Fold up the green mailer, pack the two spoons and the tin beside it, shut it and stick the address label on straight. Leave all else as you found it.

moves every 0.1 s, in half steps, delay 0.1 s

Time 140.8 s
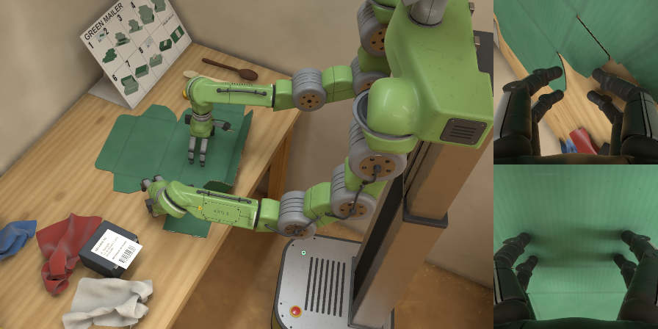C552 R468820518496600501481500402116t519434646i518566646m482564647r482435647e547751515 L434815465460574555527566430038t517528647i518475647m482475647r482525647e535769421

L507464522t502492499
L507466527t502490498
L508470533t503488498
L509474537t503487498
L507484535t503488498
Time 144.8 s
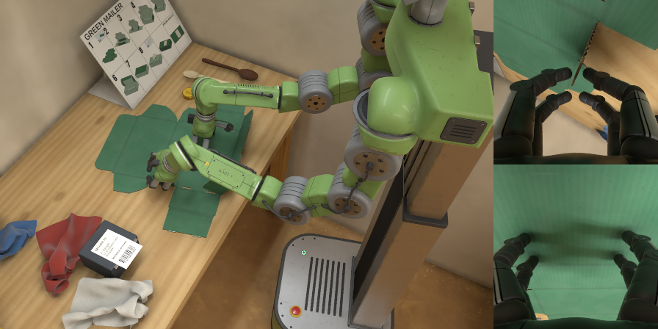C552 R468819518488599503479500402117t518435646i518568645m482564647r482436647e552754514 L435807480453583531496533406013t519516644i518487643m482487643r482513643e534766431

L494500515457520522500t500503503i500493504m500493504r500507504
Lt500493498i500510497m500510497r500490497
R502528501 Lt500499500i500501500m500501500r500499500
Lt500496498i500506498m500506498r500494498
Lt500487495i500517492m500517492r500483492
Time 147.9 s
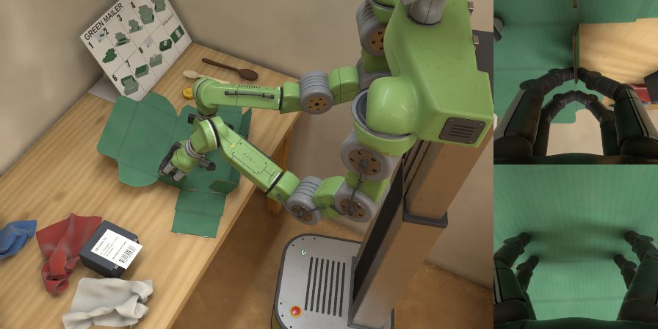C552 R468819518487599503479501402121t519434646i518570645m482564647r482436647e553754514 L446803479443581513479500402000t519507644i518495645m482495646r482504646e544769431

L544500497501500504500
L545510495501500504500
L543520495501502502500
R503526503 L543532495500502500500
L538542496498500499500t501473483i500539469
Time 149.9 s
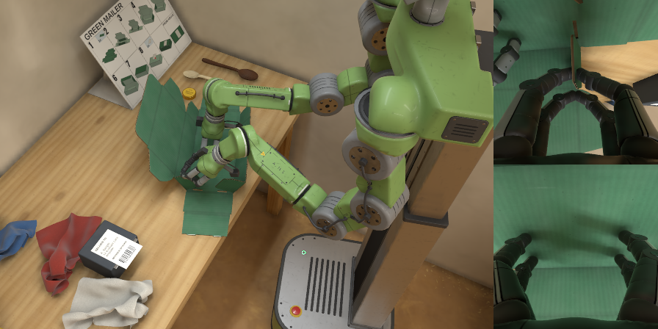C552 R474819516485599500494499400113t518435646i518563647m482565647r482435646e559756514 L462804477437577514480501402000t518506643i518494645m482495646r482504646e559773422

Ri500503500 L521522497499488496500
L525524498499488496500
Rt500501501i500503500 L530528497497488495500
Ri500503500 L530530495497490495500t500473482m500543465r500459467
L528532495498490493500
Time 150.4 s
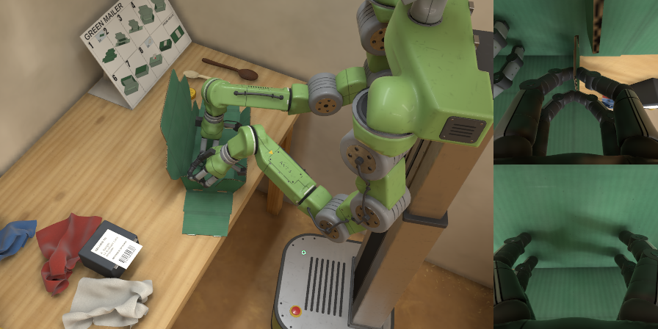C552 R474819516486599500495500400113t519435646i518564646m482565647r482435646e559756514 L466805477435575507490501401000t519506644i518494645m482494646r482503644e562773421

Ri500504500 L521528497i500540467r500461470
Lm500545463r500463473
Rt499501501 L509522498
hold
Ri500505500
hold
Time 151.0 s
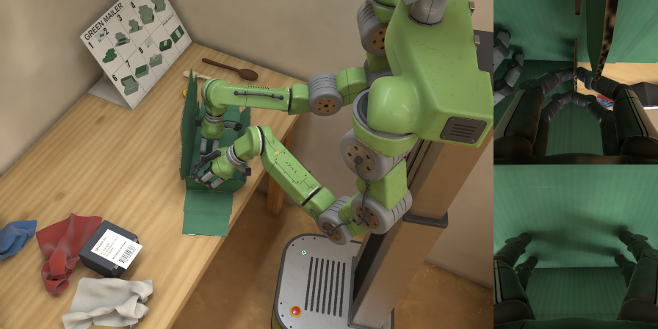C552 R474819516486599501494500400113t518435647i518564647m482565647r482435646e559755514 L469807476433574504494501400000t519505644i518493646m482493647r482500642e563773419

R504524499
R504504499 L507518498
R504476501t500498500i500508499m500503500r500497500 L504516499
R504438516t500492500i500511499m500508500r500492500
R514408535t500487497i500511497m500513498r500487498 L505518497
R544404555t500483493i500512494m500516494r500484494 L507518496498502491500
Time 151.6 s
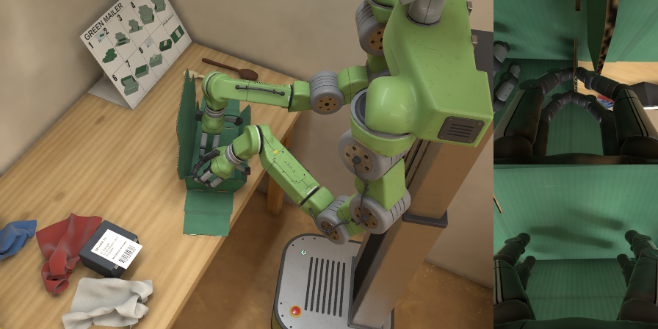C552 R474811518486599501494500400126t518430647i518575646m482570646r482430646e560754514 L469807476434575504494501400000t519505644i518493646m482493647r482501642e563773420

R573414569t501482490i500514491m500517490r500483490
R583434588t501482487i500517488m500519488r500481488
R575454602499502498500t500482486i500520487m500520487r500480487e538498514 L507520498e498498501
R558474610491516496500e513502520 Le497500503
R542490608481532495500
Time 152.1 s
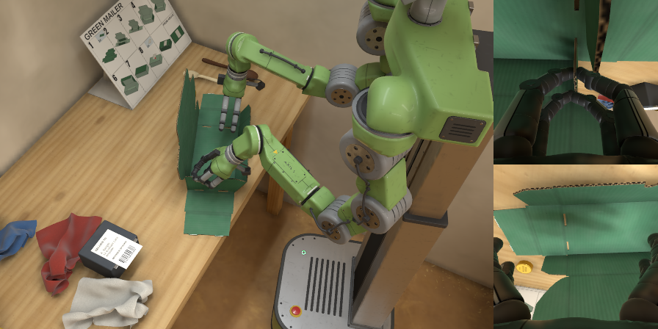C552 R490794536485599500494499400126t519405632i518594634m482594634r482406634e572750517 L469806476435575505494501400000t519505644i518493646m482493647r482500642e563773420

R526502598470554490500t500499498e473486540
R515510585460570486500m500501499e457482553
R503520577458576481500
R493528573457576476500
R482538561458576470500
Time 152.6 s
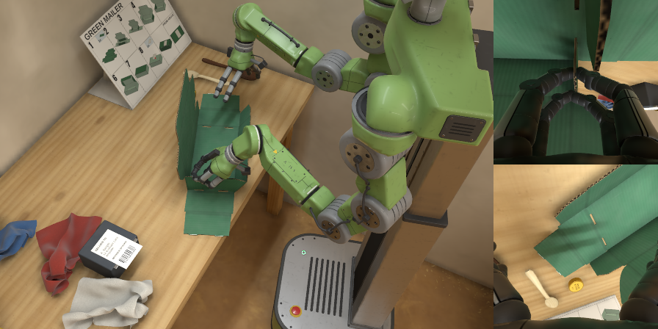C552 R497795559489597478447475419126t518400627i518602629m482602629r482398629e565746528 L469806476435576505494501400000t519505644i518493646m482493647r482500642e563772420

R471546548460574465500
R463556523461572461500e432486577 Le498502501
R461562500462568457500e438510564 Le498500501
R462568480464562455500
R463566466469552459500
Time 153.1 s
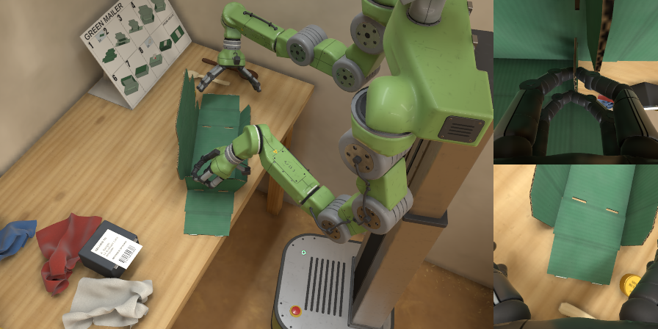C552 R489809568495583444402485486126t518400627i518602629m482602629r482398629e548740549 L469806477435576505494501400000t519505644i518493646m482493647r482501642e563772420

R475556446484532475500
R487542430496514491500
R495524424
R498508427
R497504431t500499500
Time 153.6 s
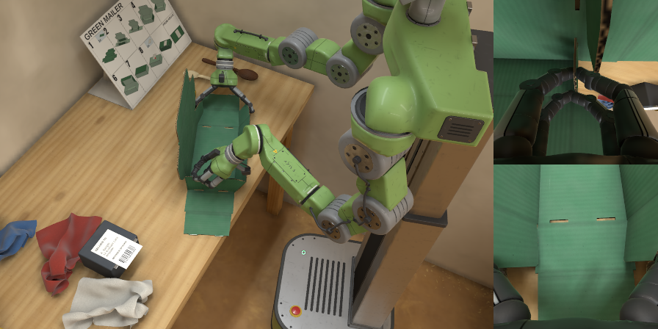C552 R484819553496577436400500507126t518400627i518604627m482602629r482398629e542743549 L469806477435576505494501400000t519505644i518493646m482493647r482501642e563772419

R496508435i500498502
R494506443
R496508451499500502500m500497502
R490502468493500502500t500505504i500492506m500493506r500507506
R484498481485498502500
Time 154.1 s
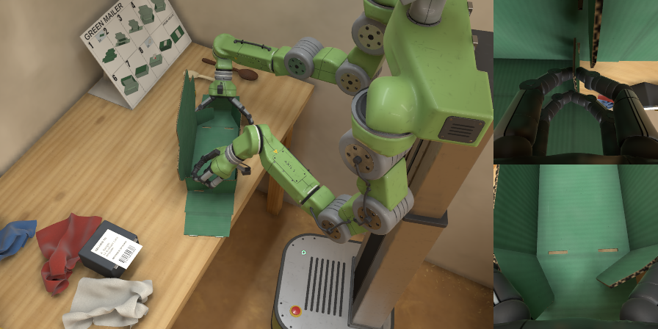C552 R483819542496577436400500507126t518398627i518604627m482601629r482398629e546745541 L469807477435576505494501400000t519505644i518493646m482493647r482501642e563772420

R486498490475498502500i500493505r500506505
R491498494468498502500t500503502i500497503r500502501
R497498497466498504500t500505503i500495503m500495502r500503501
R500500500466498504500
R499502502470500503500r500502501
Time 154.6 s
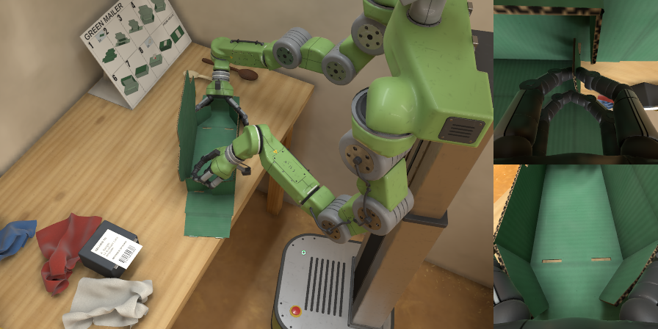C552 R480818539495557418400500506126t518405631i518595634m482593636r482406635e538743549 L469807476435576505494501400000t519505644i518493646m482493647r482500642e563772420

R501500504477500500500t500503502i500498501m500497501r500505502
R501498502487500501500t500504503i500497501m500496502r500506503e505534505 Le498498501
R501498502i500494503r500506503
R502500499t500504503i500493503m500496502r500505502
Rt500504503i500493503m500496502r500505502
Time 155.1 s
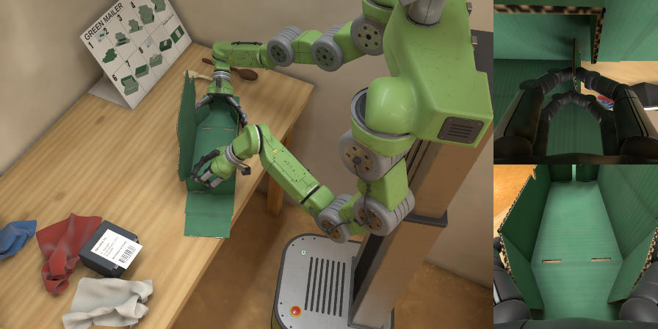C552 R480817540494545411400500506126t518409634i518590636m482588638r482412637e534746555 L469807476435576504494500400000t519505644i518493646m482493647r482500642e563772420

Rt500504503m500496502r500504502
Ri500497502
Rt500502502m500497502r500502502
Ri500497502m500497501r500502501
Rt500502502i500496503m500497502r500503502
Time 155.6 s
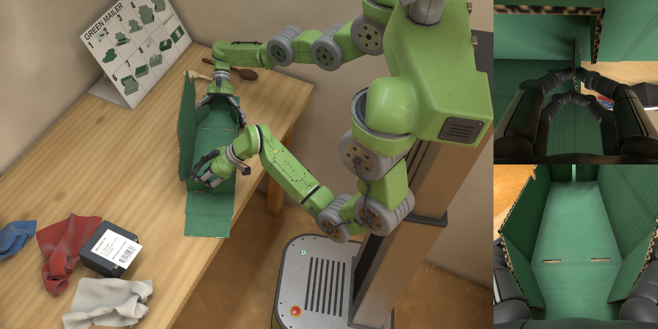C552 R480817540494545411400500506126t518413638i518585639m482583640r482417640e534746555 L469807476435576504494501400000t519505644i518493646m482493647r482500642e563772420

R501500496t500503502i500495503m500497502r500503502
Rr500503502
Rt500503502i500494504m500497502r500503502
Ri500493504m500497502r500503502 L503518497
R498500491i500492504r500504502 L498512493
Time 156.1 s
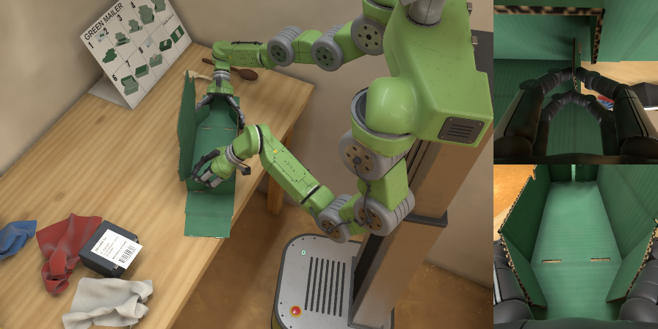C552 R480817540494545411400500507126t518416640i518584640m482580642r482420642e534746555 L469807476435576504494500400000t519505644i518493646m482493647r482500642e563772420

R496500482500502500500m500497501r500505502e516528479 L490508489500504494500e492508506
R493500471500504500500i500491504m500495502r500507503e525536467 L481508478500506494500
R491500463500506500500t500502501i500491504m500495502r500510504e524532465 L473508470499506496500
R487500455500506500500i500489505m500494502r500513505e519526466 L466510462499508498500r500463471
R485500453500508500500t500503501i500488505m500493502r500515505 L465510460499510498500
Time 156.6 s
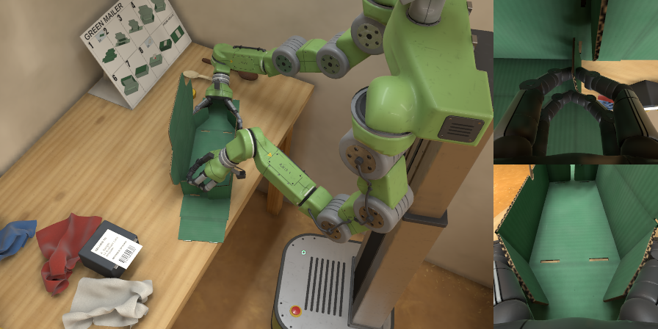C552 R479817536491545411400500510126t518417641i518583640m482577644r482419642e538752550 L465806473436577506491500400000t519505644i518493646m482493647r482500642e563772420

R486500451500508500500t500503501i500487506m500491503r500517506 L464510457499510498500
R484500450500508500500t500503501i500486506m500490503r500519506 L464510457501510498500
R485500455500508500500t500504501i500484506m500488504r500520506 L467510460501508498500
R486500459500506500500t500504502i500483507m500486505r500522507 L470508465499508498500
R490500468500504500500t500504502i500482507m500484505r500524507 L478508474
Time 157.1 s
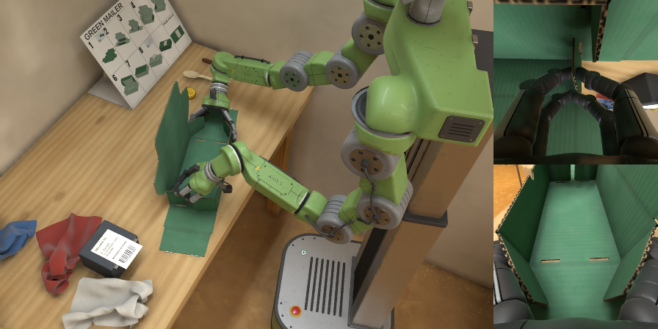C552 R474817525483546413402500519126t518419641i518581641m482576644r482421642e543758541 L455806463437577512482500402000t519505644i518493646m482493647r482500642e562772419

R493500478t500505503i500481507m500482506r500526508 L484508481499504498500
R497500487499500502500i500480507m500481506r500528508
R500500492t500506503i500479508m500479506r500530508
Rt500507503i500477508m500477506r500532508 L501508498501500496500
R501500496500498500500t500508503m500475506r500534508
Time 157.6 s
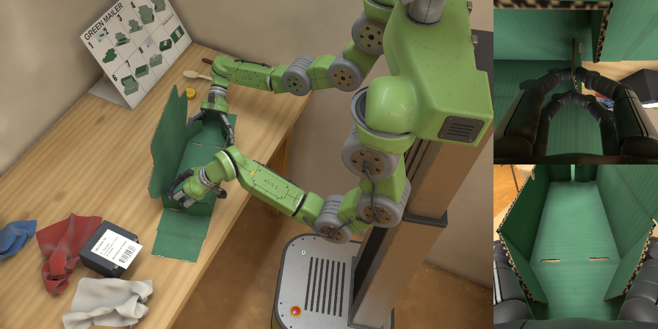C552 R473817521481546413402500521126t518420642i518580642m482576644r482421643e545760538 L452807460437577513480500402000t519505644i518493646m482493647r482500642e560772419

Ri500475507m500473506r500535508
Ri500478507m500475506r500532508 L501506498t499480488i500533477m500537474r500471480
Rt500506502i500481506m500477505r500530507 L501502498t500493497i500513494m500514494r500489495e493506502
Ri500483506m500479506r500529508 L501498498t500501500i500499500m500500501r500500501
Rt500505502i500485506r500528508 L500492500t500501500m500499500r500501501
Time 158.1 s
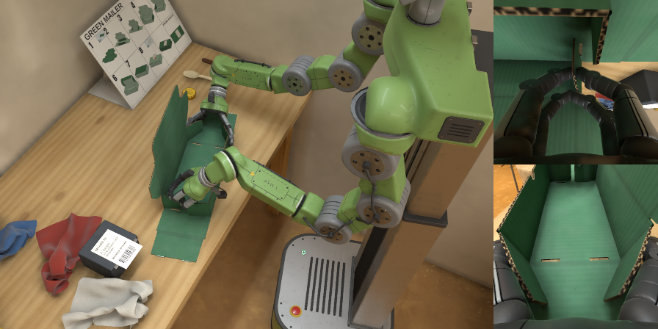C552 R472817521481546413402500521126t518420642i518578642m482575644r482421643e545760538 L452807460437577513480500402000t520506645i518492646m482491648r482500642e560773419

Rt500503501i500490504m500484505r500523507 L500488500t500499499i500501499m500503499r500501500
Rt500499500i500497501m500489503r500513504 L507484498t500499499i500501499m500503498
Rt500498499i500500501m500494502r500508503 L516476496t500500499i500499500m500501499r500502500
Rt500497499i500502500m500498501r500504502 L531456494t499509500i500492499m500492498r500511501
Rt500499500i500499501m500495502r500508503 L544442483504498499500t499506501i500496500m500497499r500507502
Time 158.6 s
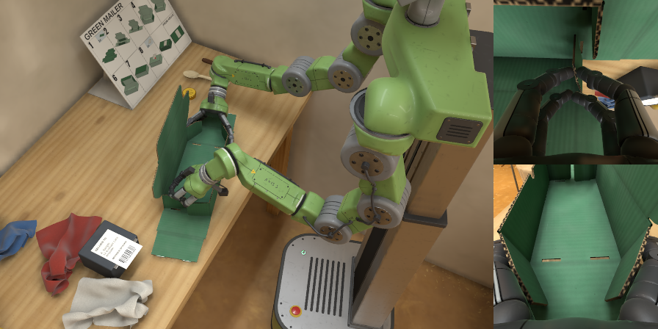C552 R472817521482545413402500521126t519419642i518581642m482577644r482421643e545761538 L454802460438578513480500402002t520508644i518490646m482489648r482502643e560773419

Rt500499500m500496502r500507503 L542460434525488490500t499510502i500492500m500492499r500512503
Rr500508503 L529494388549478480500t500512502i500490501m500490500r500515503
Rt500501501i500494503m500493503r500511504 L505534369563472473500i500490500m500490499r500515502
Rt500508503i500482506m500480505r500523506 L481560375564472469500
Rt500519506i500464509m500461507r500542507 L457568379561472466500i500496500
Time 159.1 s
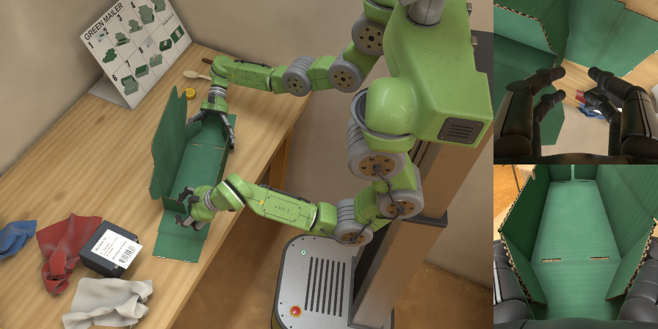C552 R473817521482546413402500520126t519418641i518583641m482577644r482421643e545760538 L461800438447578532498536407031t519524647i518478646m482477647r482521646e569771416

Rt500522506i500459508m500455506r500549506 L445560386557472465500
R501500498t500514504i500473506m500464506r500539507 L449542404545478468500
Rt500506502i500487505m500477506r500527507 L461524428531484475500
Rt500501501i500496502m500486504r500519506 L482510460516490486500
Rt500499500i500500501m500492503r500512505 L497502487
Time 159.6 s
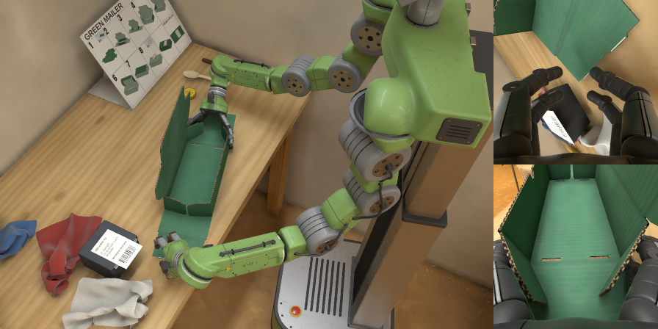C552 R472817521482546413402500520126t519421642i518577643m482574645r482422643e545760538 L449812415459573554527567431034t519525647i518475646m482475646r482525647e548769409

Rt500498499i500501500m500497501r500507503 L502498501
Rt500497498i500502499m501500500r500503501
Rt500497499i500502499m500502499r500501500
Rt500497499i500501499m500502499r500500499
Rt500499500i500498501m500501500r500503501
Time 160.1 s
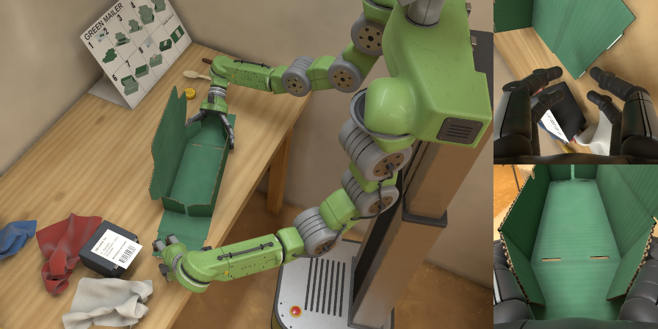C552 R472817521482546413402500520126t519417641i518583641m482577644r482421643e545760538 L449812414459573554529567431034t519525647i518475646m482475646r482525647e546769408

Rt500505502i500488505m500491503r500514505
Rt500517506i500469510m500472507r500533508
Rt500530509i500448510m500450506r500554507 L504502501
Rt500528507i500451507m500449504r500557505 L507518504
Rt499518506i500467507m500463506r500543507 L513530507500498500500
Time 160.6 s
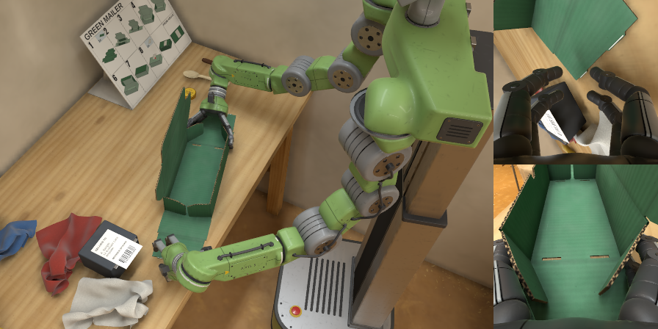C552 R472817521482546413402500520126t519422643i518576644m482573645r482424644e545760538 L449813414459573554529567431034t519525647i518475646m482475646r482525647e546769408

Rt499509503i500480506m500476505r500530507 L511524513
Rt499501500i500492503m500488503r500519505 L507508520500498500500
Rt499499499i500498501m500494502r500513504 L506502524
Rt500498499i500501500m500497501r500507503 L507504527t500501501
Rt500497499i500502499m500500501r500503501 L508506525
